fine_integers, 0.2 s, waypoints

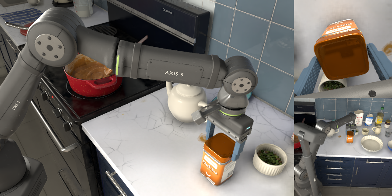R 79 -671 117, 0 0 -100, 70 71 0, 81. Camera -469 -553 675, 79 13 -60, 15 -99 0
7870,-67124,11719,-11899,-29043,10,8086

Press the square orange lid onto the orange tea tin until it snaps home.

7870,-67123,10919,-11900,-29044,14,6800
